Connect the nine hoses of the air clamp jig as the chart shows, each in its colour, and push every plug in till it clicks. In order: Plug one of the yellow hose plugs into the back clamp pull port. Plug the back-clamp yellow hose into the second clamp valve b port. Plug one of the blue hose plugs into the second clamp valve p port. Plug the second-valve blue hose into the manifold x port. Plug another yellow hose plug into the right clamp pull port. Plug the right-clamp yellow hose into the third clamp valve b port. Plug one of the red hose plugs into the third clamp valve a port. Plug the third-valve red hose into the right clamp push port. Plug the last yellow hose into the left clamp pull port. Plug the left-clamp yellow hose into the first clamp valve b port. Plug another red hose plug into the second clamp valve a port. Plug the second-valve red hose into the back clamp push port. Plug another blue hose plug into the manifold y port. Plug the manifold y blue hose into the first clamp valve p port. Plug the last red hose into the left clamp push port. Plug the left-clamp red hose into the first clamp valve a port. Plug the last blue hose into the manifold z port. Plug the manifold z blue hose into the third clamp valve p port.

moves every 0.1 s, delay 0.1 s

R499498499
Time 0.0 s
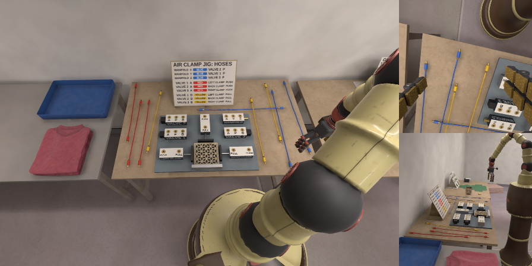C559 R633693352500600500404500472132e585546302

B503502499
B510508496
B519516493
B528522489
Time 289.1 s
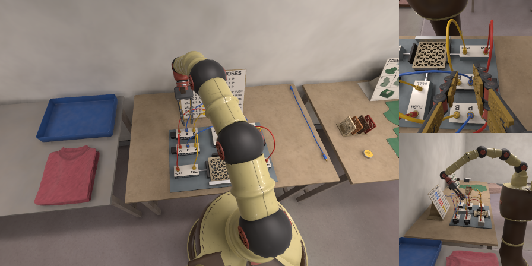C559 R495706394504576435400500494028e518592356

R565485489508531499500
R565487489508532498500
R564488489509532497500
R564489488508532496500
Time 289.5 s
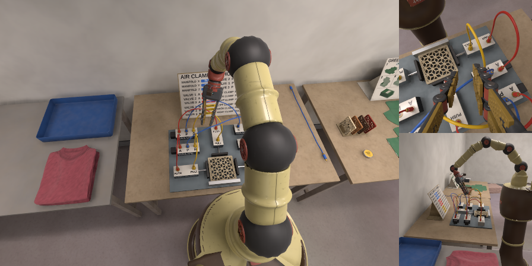C559 R521701390478583449408500539028e540572347

R564490488507531495500
R564491489507531494500
R564492489506531493500
R564492489505531492500
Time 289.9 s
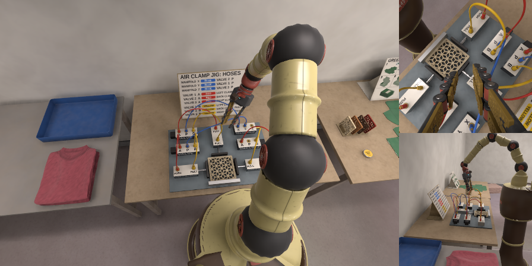C559 R548698386465589471435500576028e559560335

R564494488504531492500
R564496489504532491500
R564498489503531490500
R565499490502531490500
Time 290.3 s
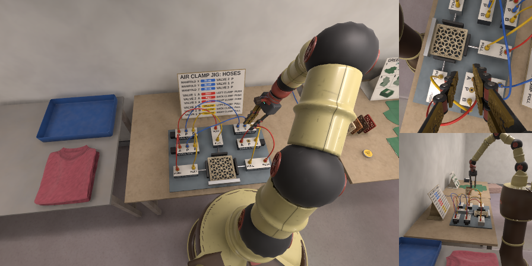C559 R578697381468595494482500598028e571553323

R565500491501531490500
R566502491499532490500
R565505491498532490500
R565507492498531490500
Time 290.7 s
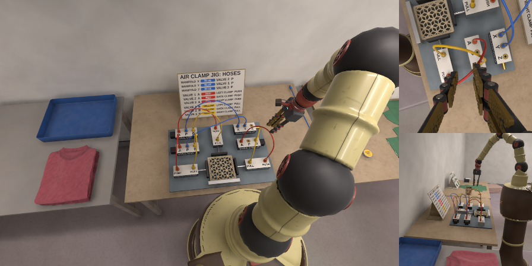C559 R606699378480598505528500596028e580552317

R565509493497531490500
R564512494495531491500
R563515494494532491500
R563518495494532492500
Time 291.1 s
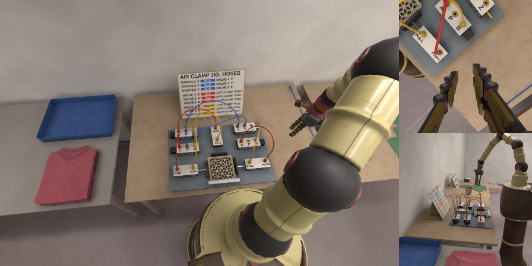C559 R629704375492600505564501577028e590557317

R562521496494532492500
R561525497493531493500
R559528498492530494500
R558531499493527495500
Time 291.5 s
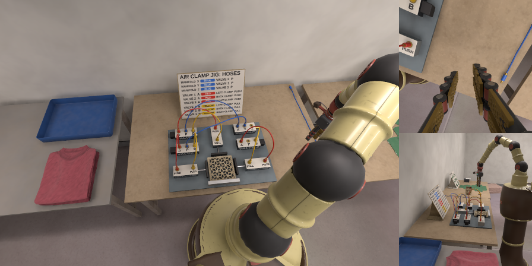C559 R655714374500600496591501541028e603570323

R556533500494524496500
R555534499495520497500
R554535499495516497500
R552537499497511497500
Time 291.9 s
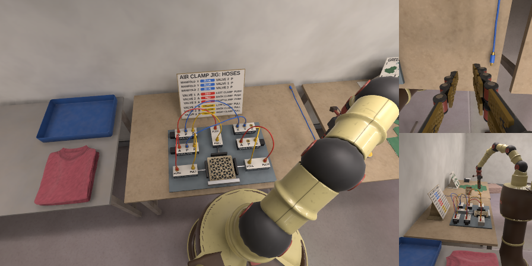C559 R678729373500599488599501512028e617592327

R548537500498507498500
R539536500
R527532500500501498500
R514525500
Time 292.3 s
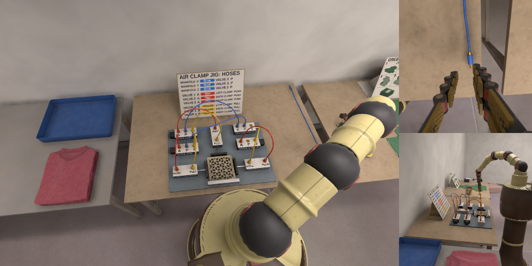C559 R694744372500599486600501504028e626615328

R505516501
R499507500
R498501500
Re503505505
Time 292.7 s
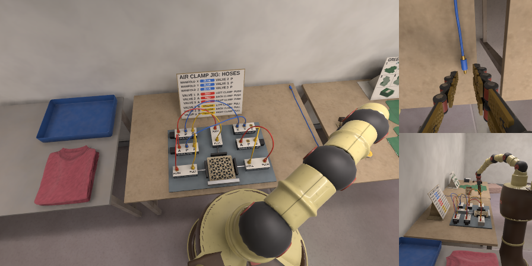C559 R696749373501599486600499505028e628620328

hold
hold
hold
hold
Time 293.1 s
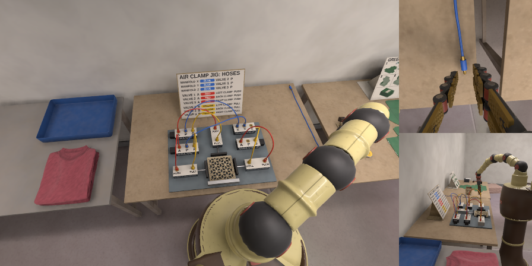C559 R696749373501599486600499505028e628620328

hold
R498497498
R497497497
hold
Re504506503
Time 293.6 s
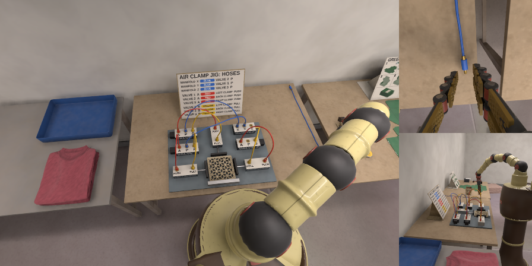C559 R696749373501599486600499505028e628619328

hold
R499498499
R498503499500499500500
R498516500500497500500
